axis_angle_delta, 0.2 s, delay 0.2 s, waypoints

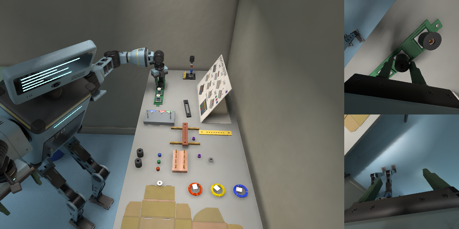R 340 -364 278, 0 0 -100, 0 -100 0, 110. L 236 736 50, 0 1 -100, 54 84 0, 44. Base. Camera 968 -504 983, -35 68 -65, 89 45 0

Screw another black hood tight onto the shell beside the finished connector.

right position: 0.0 0.0 0.0
left position: 0.0 -0.1 0.0; rotation: 0.00 0.00 -1.00 33.5; gripper: 3.2
base: 0.1 0.0 0.0
